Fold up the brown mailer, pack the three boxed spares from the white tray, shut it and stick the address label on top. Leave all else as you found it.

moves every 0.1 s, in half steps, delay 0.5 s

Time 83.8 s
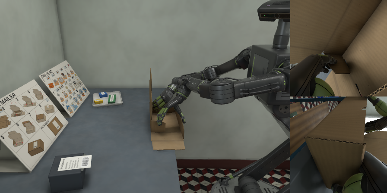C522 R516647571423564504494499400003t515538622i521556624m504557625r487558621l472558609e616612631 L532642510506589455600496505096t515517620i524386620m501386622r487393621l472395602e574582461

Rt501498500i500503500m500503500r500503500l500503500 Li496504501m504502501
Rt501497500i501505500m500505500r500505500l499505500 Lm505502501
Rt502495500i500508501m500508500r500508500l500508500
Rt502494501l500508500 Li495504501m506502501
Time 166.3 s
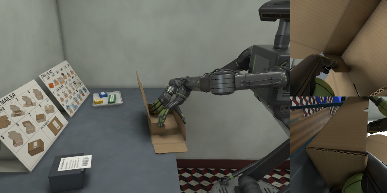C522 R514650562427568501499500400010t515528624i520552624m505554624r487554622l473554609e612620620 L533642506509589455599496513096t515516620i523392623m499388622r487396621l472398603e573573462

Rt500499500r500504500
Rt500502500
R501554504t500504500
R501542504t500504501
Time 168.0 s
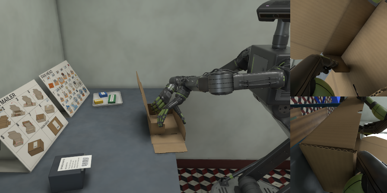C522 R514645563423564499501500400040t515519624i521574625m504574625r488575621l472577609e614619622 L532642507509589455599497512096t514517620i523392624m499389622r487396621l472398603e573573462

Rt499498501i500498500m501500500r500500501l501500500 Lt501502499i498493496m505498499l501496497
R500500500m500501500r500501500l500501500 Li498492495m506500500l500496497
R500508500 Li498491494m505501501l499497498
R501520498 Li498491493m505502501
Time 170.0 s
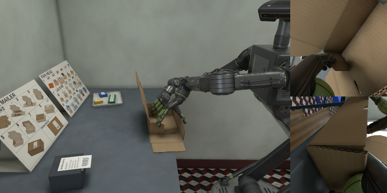C522 R512650564427568500500500400034t515522624i521571626m504572625r488572621l472574609e612619620 L532642506509589456599496512096t515520619i524381617m503386621r487386617l472389597e573573462

R500470492496496507500t501518494i500494499m500499501l500496500 L501504496i491511503
R505470491t499510497i500498500m500502502r500497500 Lm509497499
R506484493t498506498i500502500m500504501 L504504495i491511503m510495499
R504492493497496503500t498499500i500503501m500504501 Lt501499500m511494498
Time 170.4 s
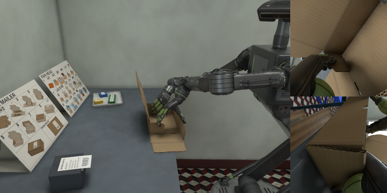C522 R512649565427569502499502400014t516534622i521561623m504564623r488566621l472568609e612619621 L531642507509589456599496512096t515520619i523385619m503390622r487386617l472389597e573573462

Rt498498501i500503501m500503501 Li490511503m511493498
Rt498497501i500502501m500502501 Lt501499500m512492497
Rt498498500m500502501 Li490512503m512492497
Rt499501500i500498500m500499500r500497500l500498500 Lt500499501m512491497
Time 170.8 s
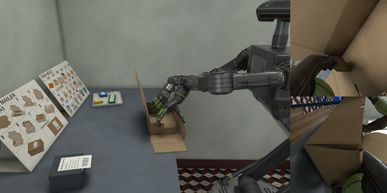C522 R512646565426568502499501400009t517537622i521559624m504563624r488563621l472565609e612618621 L531641507509589456599496512096t514521618i523386620m502392623r487386617l472389597e573573462

Rt499501500 Li489513503m513491496
Ri500498500l500498500 Lm513491496
Rt500501500
L499500496t500499500i489515504m514492496
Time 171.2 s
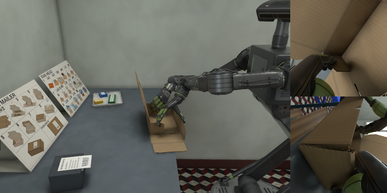C522 R512645564426567500500500400020t516531624i521565625m504567625r488563621l472564609e612618621 L531641507509589456599496512096t515520618i523386619m503390622r487386617l472389597e573573462

L499498496m514492496
Rt500500499 Li488516504m514492496
Ri500499500 Lm514493497
Li488516504
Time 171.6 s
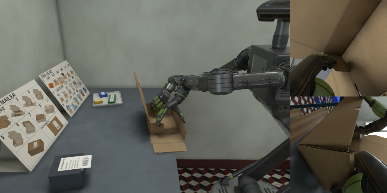C522 R512645564425567500500500400020t515530624i521565626m504566625r488560621l472562609e612618621 L531641507509589456599496512096t515520619i523384619m503388622r487386617l472389597e573573462

Rt500500501 Lt499500500m514494497
Rt501506500i500496499m500499500
R498500499499498502500t502518495i500489497m500496499 Li488517504
R496500499501498504500t504530487i499483493m500492497
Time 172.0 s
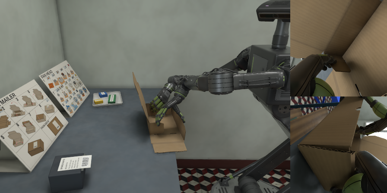C522 R512645564425567500500500400020t515530624i521565626m504566625r488560621l472562609e612618621 L531641507510589456599496512096t516519619i522385619m503385621r487386617l472389597e573572462

R495498496501496504500t504533484i499482493m500492497 Li488518505m515495498
R495496495499496504500t503528486i499486494m500493497r500494498l500499500 Li488518505
R500494494t503526487i500485494l500498500
R502492494t503526487i500484494m500494498 L502502499
R501490496t503527487r501494498l500498500 Li487518504
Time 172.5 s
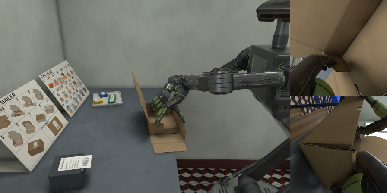C522 R511645565424565499501501400005t516539622i520558624m504560623r488560621l472562609e612618621 L531641507510589456599496513096t515520619i522385619m503386621r487386617l472389597e573572462

R501488496 Lm516495497
hold
Li487518504
Rr501493497
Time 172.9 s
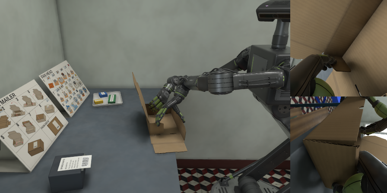C522 R511645565424565498503500400004t515540622i521558624m504559623r487559621l472560609e612618621 L530641507510589456599496513096t515520619i522386620m503386621r487386617l472389597e573572462

hold
Li487519503m517494496
hold
R501498498t502522490i499489496m500495498r500494498
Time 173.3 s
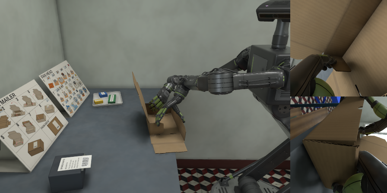C522 R511644565424565498503500400004t515540622i521558624m504559623r488559621l472560609e612618621 L530641507510589456599496513096t515520619i522386620m503386622r487386617l472389597e573572462

R501504498t501515494i500493497m500497499r500495498 Li486519504
R502508499t500510497i500495499m500499500r500496498 Lt500499501
R502510499t499506498i500497499 Lm518494496
R502516499t499505499i500498500m501500500
R502524501t500504499i500499500r500497499
R501530502t501503499m500501500r500498499 Li486520504m518493497
R501534502t503505499i500498500m499500501r500499500l500498500
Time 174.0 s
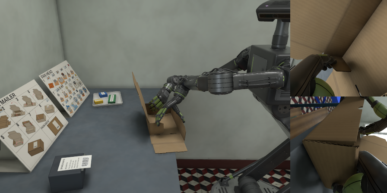C522 R511645565424565498503500400005t515539622i521558624m504559623r488559621l472560609e612618621 L530641507510589456599496513096t515520619i522386619m503387621r487386617l472389597e573572462

R503542505i500499500 Lt500498500
R503548505i500498499r500501501 Lt500498500i485520504
R502558507 Li485521504m519495496
R502566509
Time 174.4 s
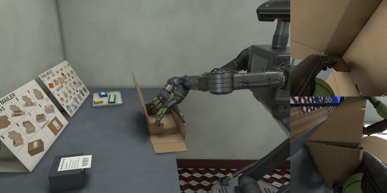C522 R511647565423564497503499400007t513537623i521558625m505559624r487558621l472559609e613619620 L530641507510589456599495513096t515521619i522386620m503387621r487386617l472389597e573572462

R502568509 Lt500501500
R502568509
hold
Rt503506498
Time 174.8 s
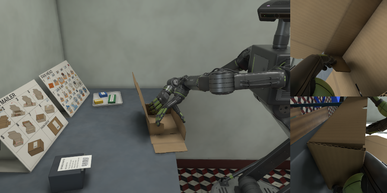C522 R511649564424565498502499400007t513536624i521557624m504560625r487559621l472558609e612619619 L531641506510589456599495513096t515519619i522386620m503385622r487386617l472389597e573573462

hold
R502560509t502503499 L498504501501502496500m519495495
R500548506499494510500t500501500i500499500 L498504499509502496500i484521504e502492478
R499534504t500498500i500502500m500502500r500502500l500502500 L499502498517502499500
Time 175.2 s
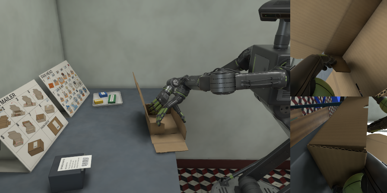C522 R511649564426568499501499400007t513536624i521557624m504560625r487559621l472558609e611619619 L531640506510589456599496513096t515519619i522386620m504386622r487386617l472389597e573573462

R497520503499492512500t500496500i500504500m500504500r500504500l500504500 L499500496521502500500
R495512503499492512500t501492500i500509500m500508500r500509500l501509500 L500500494523502500500m519493496
R498512501t501479500i500519501m500518501r500515500l500519501 L502498494523502500500i485519503m518492496
Rt501482500i500517501 L504498493521502498500i485518502m517491496
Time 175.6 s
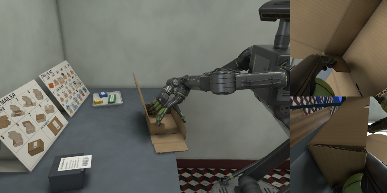C522 R511649564427568500501501400008t513535624i521557624m504560625r487559621l472558609e611619619 L531640506509590458599495512096t515519619i522387620m504387621r487386617l472389597e573572460

Rt501489500i500512500r500511500l500513500 L504498493521502498500
R501510502i500505500l500506499 L504498495519502499500i486517502
R501498502 Li486515502m516492496
R502486501
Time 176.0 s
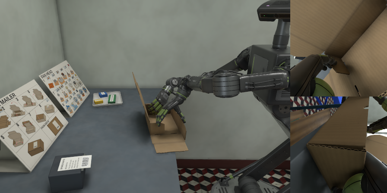C522 R510649564426567498504500400021t513529624i521563624m504566625r487566621l473565609e611619619 L531641506507596475599495510096t515520619i521389621m506388621r487386617l472389597e575572449

R502476501 Li488511501m515494496
R505472497 Li490502499m514501499
Rt501501500 Li493495497m513505500
R503496497 Li495491497m509507502
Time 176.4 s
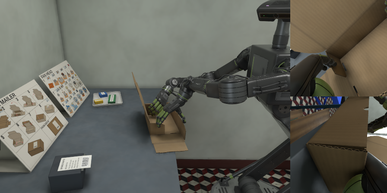C522 R510649564425566496505500400050t514514624i521579625m504579626r487579621l472581610e611619619 L531640505506599490599495509096t515520619i519391621m506385621r487386617l472389597e578574442

R501498496500500500500 Li496488496m508509502
Rr500501500 Li497485495m506512503
Rt500504500 Li498482494m505514504
Li499480493m505516505
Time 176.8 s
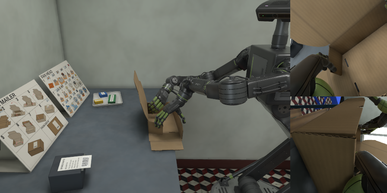C522 R510644564424564496505500400052t515513624i521579625m504579626r487579621l472582609e611618620 L531641505507599490599494510096t515520619i511404624m510376617r487386617l472389597e577574442

Rt499505500 Li500478491m504518505
Li500478490m505519505
Li500478490m505520505
Rt499505500 Li499480490m504520505
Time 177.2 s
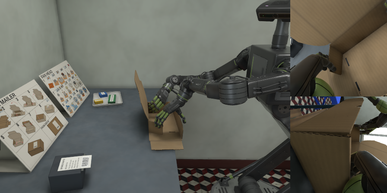C522 R510644564424564496505500400052t516512624i521579625m504579626r488579621l472582609e611618620 L531641505508599490599493510096t515520619i512402624m510375617r487386617l472389597e577574442

Rr499500501 L501498498499502502500i500481490m504519504
R502500501t500501500 L501498498m503517503
Rt501498500r500499500 Li496492495m503510502
Rt501497500 Li495498499m501504501
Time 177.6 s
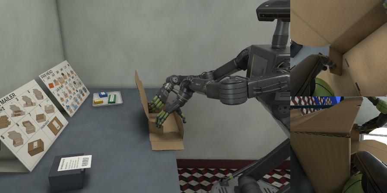C522 R510644564424564496505500400051t515513624i521579625m504579626r488581621l472582609e611618620 L531641505508599490599493509096t515520619i518392621m508380619r487386617l472389597e577574442

Li496502502m500498500
Li496506504m499495500
Li496508504m499493499
Li497510505m501491498
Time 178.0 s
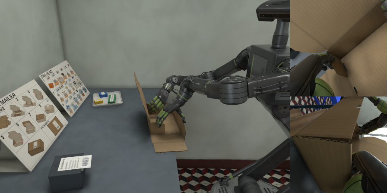C522 R510644564424564496505500400047t514517624i521579625m504579626r487581622l472582609e611618620 L531640506507599489600494508096t515520619i523375613m509397623r487386617l472389597e577574442

Li497510505m500490498
Li498510504m500490497
R506482500500500492500 Li498511504m500491497
R515458500503500476500 Li498509503m500493497
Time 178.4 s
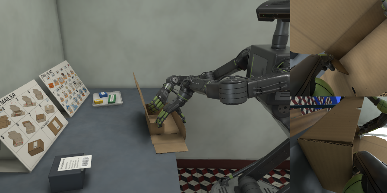C522 R510645564424564496505500400049t515515624i521579625m504579626r487580622l472582609e611618620 L531640505507599489600494508096t515520619i521376615m507397624r487386617l472389597e577574442

R517444499501502467500e462452508 Li498507502m501495498
R517448499502506465500 Lm501496499
R518458497502512465500
R517462492501518467500 Li499501501m501499500
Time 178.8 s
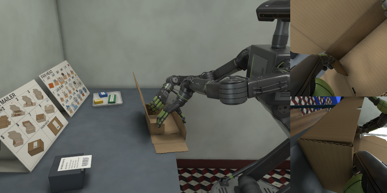C522 R510644564424565496505500400049t515515624i521579625m504579626r487580622l472582609e610617620 L531640505507599489600494508096t515519619i520384618m505388622r487386617l472389597e577574442

R515470490502522471500 Li500500501
R516476488501524473500 Li500499501m501501501
R516480488501524473500 Li500498500
R514482487501526475500 Lm501502501
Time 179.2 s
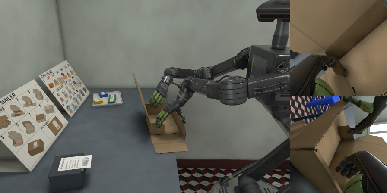C522 R514634564442581499502500400049t515515624i521579625m504579626r487580622l472582609e603608621 L531641505507599489599494508096t515519619i520390620m504383620r487386617l472389597e577574442

R513488485498528477500 Li501498499m501503501
R513490485498528477500 Li501498499
R513494485498528477500 Li501498499m501503501
R511494482496528478500 Li500498499
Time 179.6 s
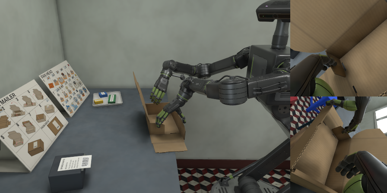C522 R518629562462592508485502401049t515515624i521579625m504579626r487580622l472582609e598603619 L531641505507599489599494508096t515519619i520390621m504383620r487386617l472389597e577574442

R511498482495528480500 Li500498499m501503500
R511500482495528480500
R513502485495530480500
R513504483495530480500
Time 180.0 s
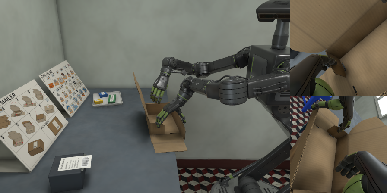C522 R521627559482597513465506406049t515515624i521579625m504579626r487580622l472582609e595600615 L531641505507599489599494508096t515519619i521388621m504385621r487386617l472389597e577574442

R511514482495528480500
R511524484495530482500
R510544488496524486500 Li499500500m500500501
R506568493498512491500
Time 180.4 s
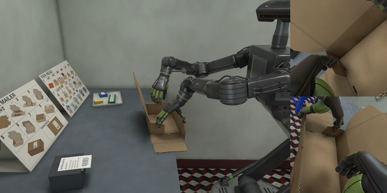C522 R524627556501599511447510416049t515515624i521579625m504579626r487580622l472582609e593600612 L531641505507599489599494508096t515519619i521386620m504387621r487386617l472389597e577574442

R504574499
R502564499 Lm501500500
R502552501
R502548501
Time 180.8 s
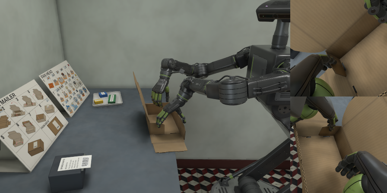C522 R527634551518598505430516430049t515515624i521579625m504579626r487580622l472582609e593603609 L531641505507599489599494508096t515519619i522386620m504387621r487386617l472389597e577574442

R502536501 L502484499504500501500e501490496
R506526502r500501500 L502464499508500500500e504478487
Rm500505502 L500452500510500501500
Ri500503501m500507502r500503501 L499450498513500499500m499500500
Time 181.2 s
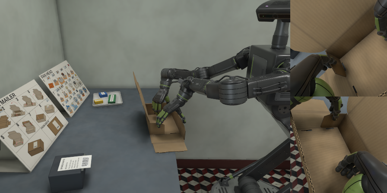C522 R527647551520598505430518431049t515515624i521579625m504579626r487580622l472582609e596609608 L531641505507599489599494508096t515519619i521386620m504386621r487386617l472389597e577574442

Rm500508503r500504501 L506454493510508501500
Ri500504501m500509503 L516464488507520504500
Ri500505501m500510503r500505501 L525476484505530505500
Rm500511503 L526484480503534505500
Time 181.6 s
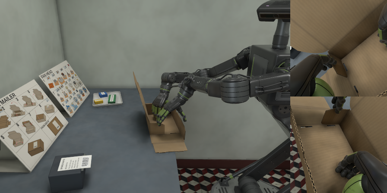C522 R526650551517598503429515431046t515515624i521577625m504575624r487577621l472582609e596611607 L532636505506600493600494508096t515519619i521386620m505386621r487386617l472389597e578571439

R507524504i499505501m500512503r500506501 L526486482501534504500
Ri499506501m500512503 L526486482500534506500
Rm500513503 L526486482500534506500e534488454
Rm500513503 L524488482501534504500
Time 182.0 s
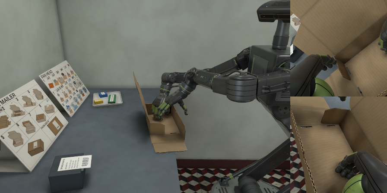C522 R526650551517599503429514431046t515514624i521577625m504575624r488578621l472582609e596611607 L534627504504600500600496498096t515519619i521386620m504386621r487386617l472389597e583568430

Rm500514503r500505500 L518492487501526502500
Ri499506501
Rm501515503r499504500
hold
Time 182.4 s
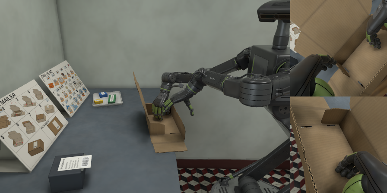C522 R527650551517599503429514431047t515514624i521578625m504576624r488579622l472582609e596611608 L540624500499600500596501471096t515519619i521386620m504386621r487386617l472389598e590567420

Rm501516503 L498500501
Rr500501500
Ri500507500m501516503r500500501
Rm501517503r500499500 L496500501
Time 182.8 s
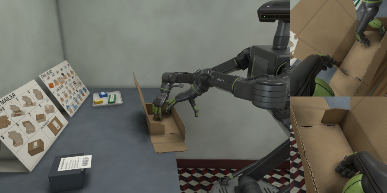C522 R527650551517599503429514431048t515514624i521578626m504577624r488582622l472582609e596611608 L543622498497600501590503458096t515519619i521386620m504386621r487386617l472389597e593567416

hold
Rm500518503r500498500
Rr500498500
Ri500507500r500498500
Rm500519504 Lt500495503i500508504m500508504r500506504l501511507
Rr500499500 Lt500488505i500513506m500512504r500511504l501514509
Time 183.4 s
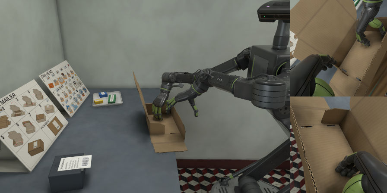C522 R527650551517599503429514431049t515514624i521579626m504577624r487582622l472582609e596611608 L543622498497600501591503458096t515519619i521386620m504386621r487386617l472389597e593567416

Rm499520504 Lt500488505i500512505m500512503r500512504
Lt500490503i500511502m500511501r500511501l500508504
Lt500493501i500513500m500512500r500513500l500511503
Ri500505500m499521504 Lt500495500i501511500m500512500r500512500l500511503
Ri500504500 Lt500493500i501511500m500512500r500513500l500508501
Rm499522503 Lt500489500i500511500m500512500r500513500l500506500
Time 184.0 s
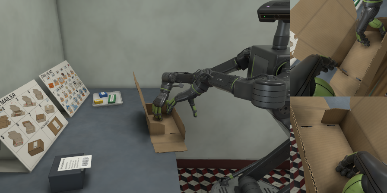C522 R527650551517599503429514431049t515514624i521580626m505577625r487580622l472582609e596611608 L543622498497600501591503458096t515510623i521397625m504397625r487396621l473402606e593567416

Lt500488500i500504500m500505500r500505500
Ri500502500 Lt500489500i500505500m500505500r500505500l500502500
Rm499523503 Lt500498500m500502500
Ri500501500 Lt500486499i500511499m500507499
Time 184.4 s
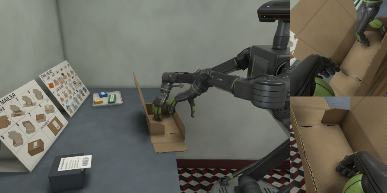C522 R527650551517599503429514431050t515514624i521582625m504577625r487580622l472582609e596611608 L543622498497600501591503458075t515502624i521412626m504412625r487411621l473415609e593567416

Lt500495500i500503500m500502500
Ri501500500 Lt501481497i500508499m500505499
Rm499524503 Lt500503500i500495500m500498500
Ri501499500
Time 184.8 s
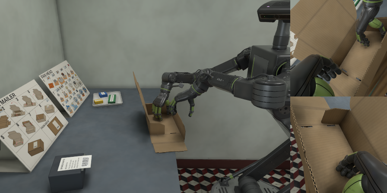C522 R527650551517599503429514431050t515514624i521582625m504577625r487580622l472582609e596611608 L543622498497600501591503458055t515489625i521420626m504419625r487419621l473418609e593567416

L498506501499502502500m500497501
Ri500498500 L499526504506508510500
Rm499525503 L502546507510514515500
Ri500498500 L502554507509518513500
